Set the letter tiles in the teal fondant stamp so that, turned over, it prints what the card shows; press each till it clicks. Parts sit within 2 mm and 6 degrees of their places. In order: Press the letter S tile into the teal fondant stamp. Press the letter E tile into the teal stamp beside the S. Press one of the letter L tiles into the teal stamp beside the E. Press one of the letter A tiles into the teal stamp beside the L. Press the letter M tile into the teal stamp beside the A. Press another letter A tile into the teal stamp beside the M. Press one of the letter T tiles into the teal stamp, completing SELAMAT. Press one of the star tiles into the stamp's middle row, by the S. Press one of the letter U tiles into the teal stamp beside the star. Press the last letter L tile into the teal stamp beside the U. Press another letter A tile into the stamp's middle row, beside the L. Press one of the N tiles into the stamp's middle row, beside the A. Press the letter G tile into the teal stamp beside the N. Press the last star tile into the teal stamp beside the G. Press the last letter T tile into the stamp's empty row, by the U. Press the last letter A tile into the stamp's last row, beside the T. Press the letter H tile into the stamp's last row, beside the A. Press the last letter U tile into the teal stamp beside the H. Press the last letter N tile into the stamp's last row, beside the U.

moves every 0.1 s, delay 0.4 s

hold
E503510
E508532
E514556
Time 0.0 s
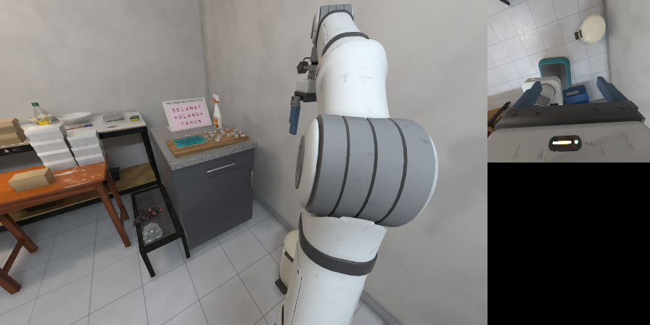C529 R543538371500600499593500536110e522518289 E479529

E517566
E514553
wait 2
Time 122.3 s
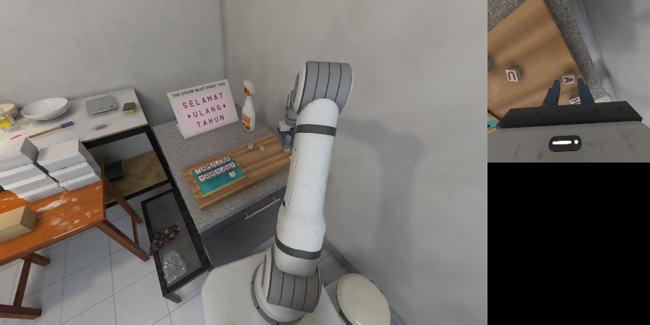C546 R550640419500600499599500513034e534534339 E483546

R500513500
R500511500
R500507500
R500504500500500500466
hold
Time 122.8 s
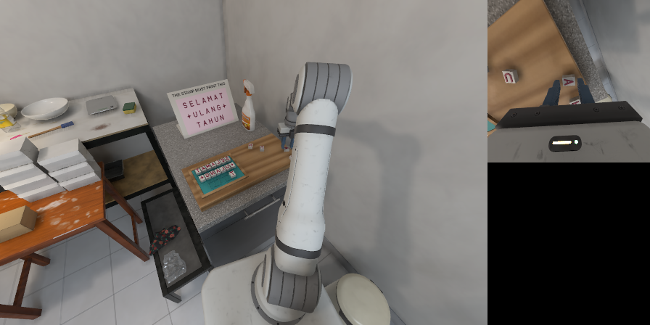C546 R550643419500600499599500513034e534535340 E483546

hold
hold
hold
hold
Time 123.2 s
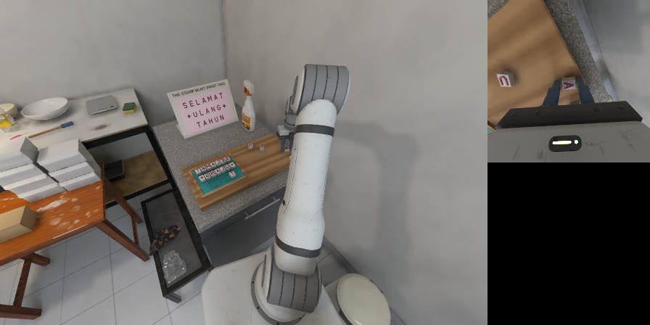C546 R549646419500600499599500513033e534536341 E483546

R500498500
R500489500
R498479499500499500500
R491474494500493500500
R481476487500485500500
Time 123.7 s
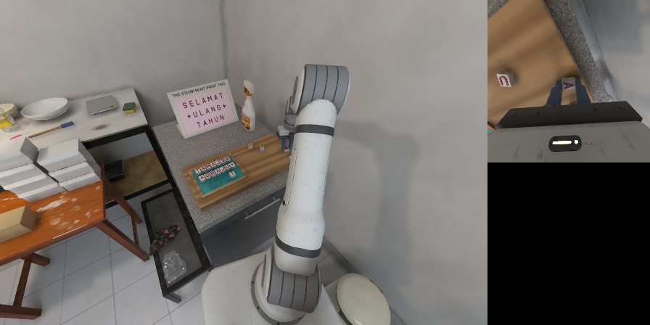C546 R549645419500600499599500513025e534536341 E483546

R468484478500474500500
R457492471500465500500
R451496469500461500500
R451497468499460500500
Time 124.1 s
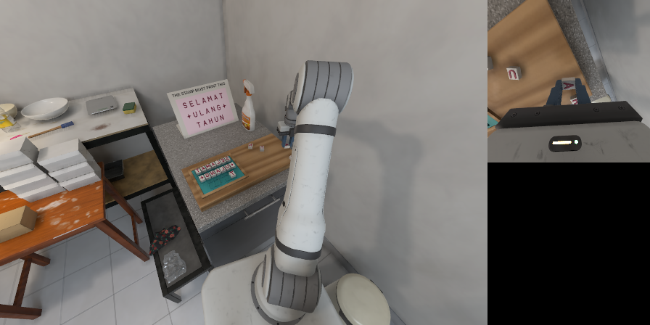C546 R548638418500600499599500517025e533533337 E483546

R451498468499461500500
R451499468499461501500
R451500468499460501500
R452501468499460501500
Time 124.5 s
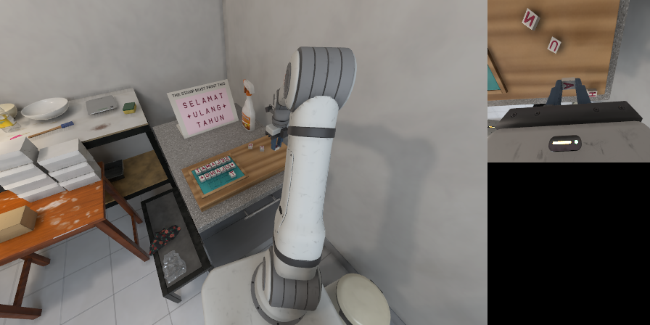C546 R531633407501600500580499560025e525525327 E483546

R452502468500461500500
R451503469500461500500
R453504470499462501500
R457505472499465501500
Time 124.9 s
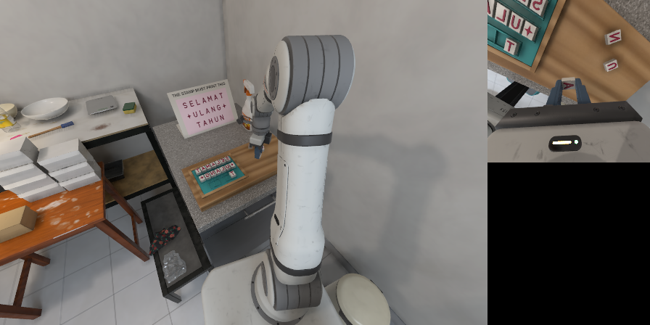C546 R510633393501600500532500595025e517520317 E483546

R468507479500474501500
R479509487500484501500
R490508495500492501500
R497507499
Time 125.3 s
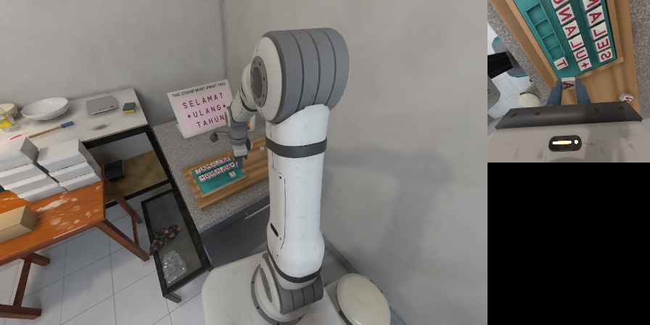C546 R489634380501600500474501597025e511518309 E483546

R500504499500500500500
hold
hold
hold
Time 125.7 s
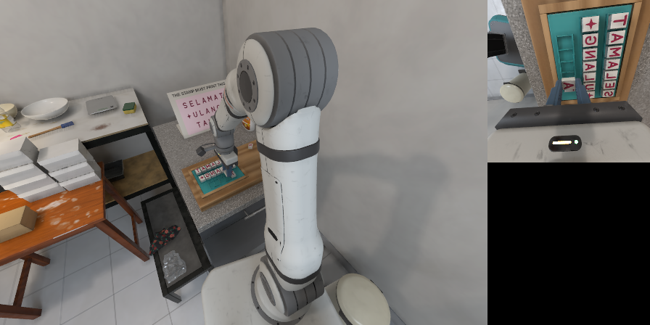C546 R479637373500600500448500585025e508518308 E483546

R500505501
R500510501
R501511500
R501509500
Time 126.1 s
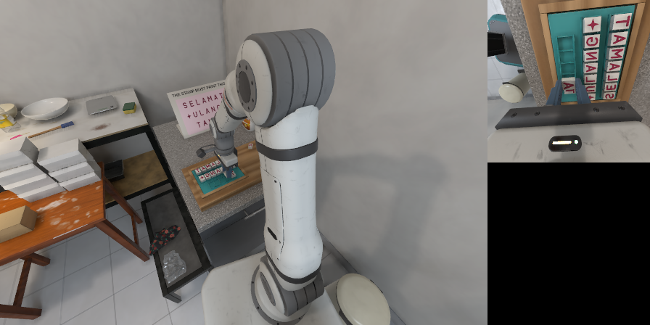C546 R479639373500600500448500585025e507518308 E483546

R500510500
R500513500
R500512500
R500511500
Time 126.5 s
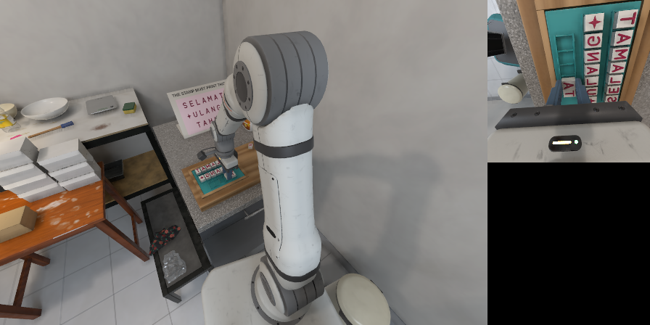C546 R479642373500600500448500585025e506519311 E483546

R500507500
R500503500
R500502500
hold
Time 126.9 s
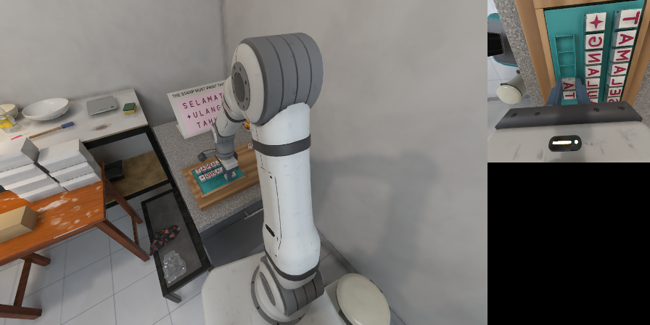C546 R479644374500600500448500585025e505519313 E483546

hold
R500502500499500500510
R500502500499500500509
hold
R500500500
R500493500
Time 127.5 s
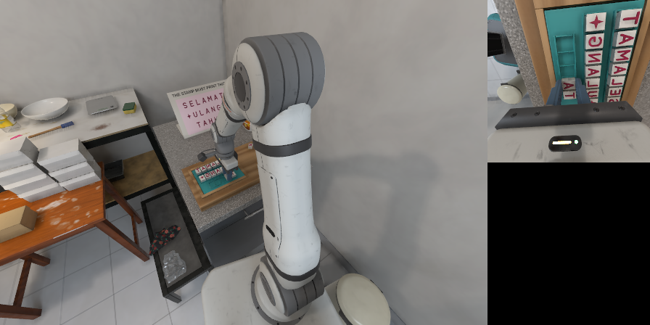C546 R479643373500600500448500585025e506519312 E483546

R500483500
R505480501500503500500
R514483505500509500500
R528489511500517500500
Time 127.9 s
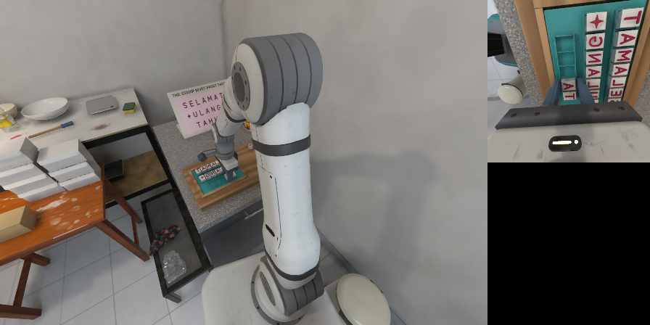C546 R479644373500600499448501585034e506519312 E483546

R542493517500525500500
R550495520500530500500
R552496522500532499500
R552497522500532499500
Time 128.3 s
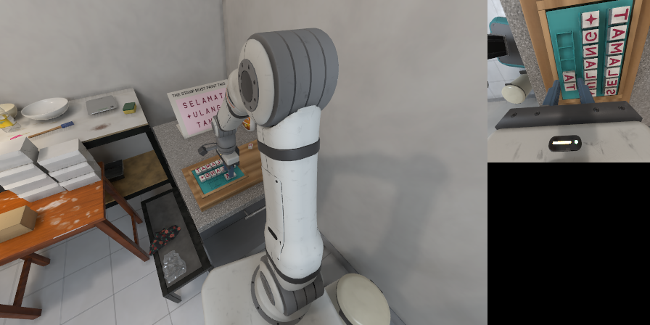C546 R482637374500600499453501588034e509517308 E483546

R553498522500532499500
R553499522500532499500
R553500522501532499500
R552502521501532499500
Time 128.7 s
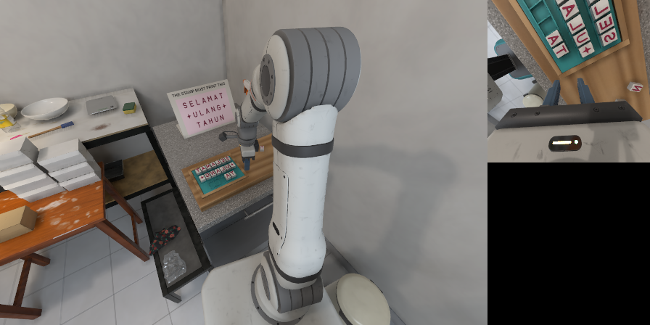C546 R501634382500600499493501600034e515518310 E483546

R553503521500532499500
R552504521500532499500
R550504521500530500500
R541505517500525500500
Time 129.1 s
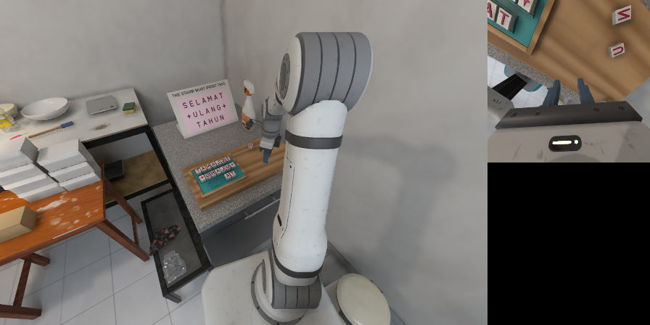C546 R524634392500600499540501592034e523520316 E483546

R528508512500517499500
R515509507501510499500
R506508503
R501505500
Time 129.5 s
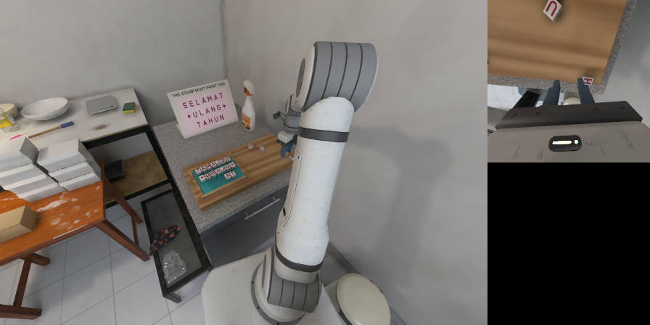C546 R546635400500600499577501563034e531524324 E483546

hold
R500500500
hold
R500500500
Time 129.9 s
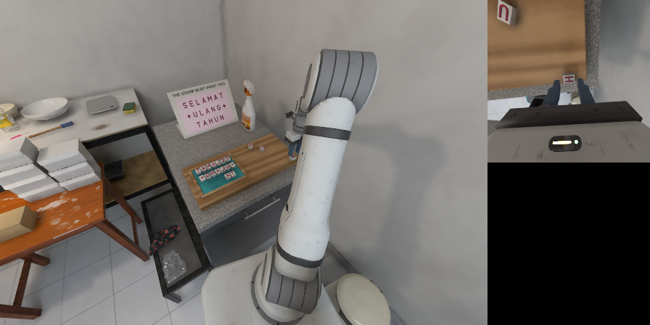C546 R555639404500600500587500549034e535527329 E483546

R499503500
R500509500
R500513500
R500513500
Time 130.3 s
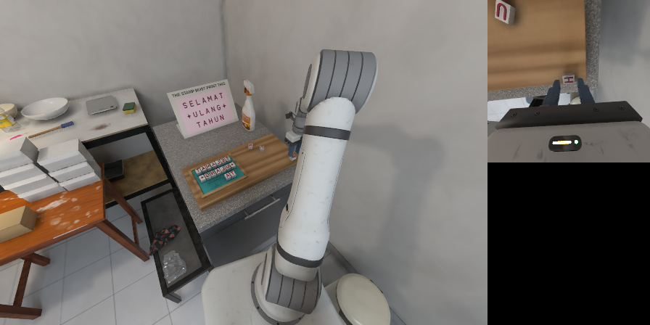C546 R555639404500600500587500549034e535527329 E483546

R500509500
R500504500
R500501500500500500466
hold
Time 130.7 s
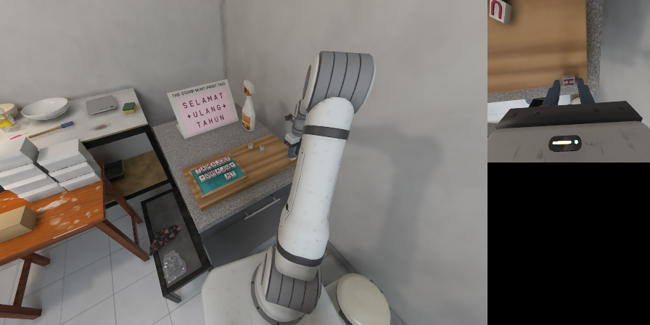C546 R555643404500600500587500549034e536529330 E483546

R500500500
hold
hold
hold
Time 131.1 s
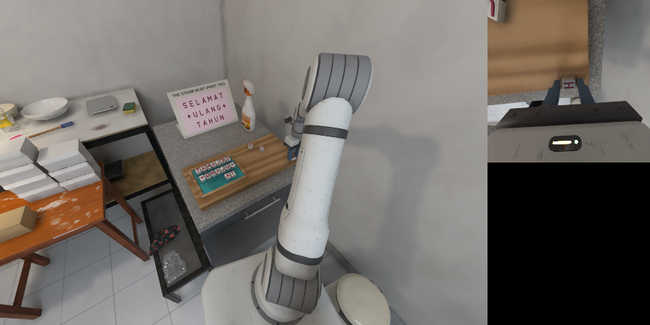C546 R554645404500600500587500549033e536529332 E483546

R500495500
R500484500
R495476497500497500500
R485475492499491500500
R470481487499483500500
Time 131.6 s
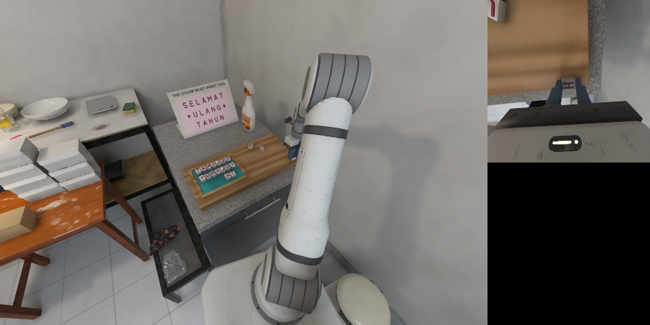C546 R554645404500600500587500549025e536529332 E483546

R456488482500475500500
R447493478500470500500
R444496476500468500500
R444498476499468501500
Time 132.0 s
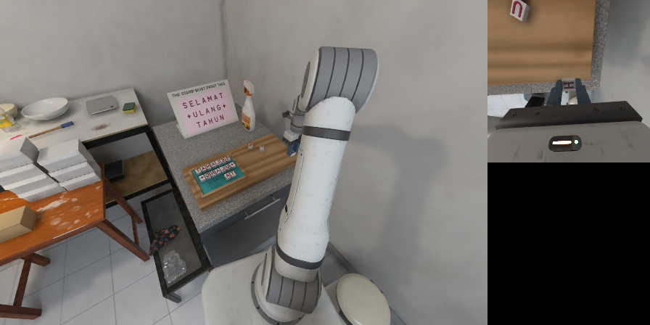C546 R550636402500600499582500557025e534526327 E483546

R444498476499468501500
R444499476500468501500
R444501476500468501500
R444502477500468501500
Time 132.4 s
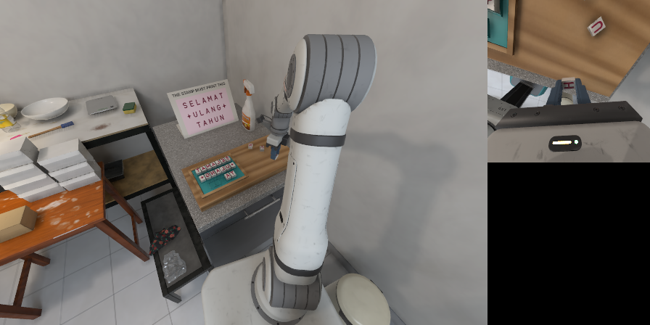C546 R527633393501600500549500587025e525520317 E483546

R444503477500468501500
R445504477499469500500
R447504478499470500500
R456506482499475501500
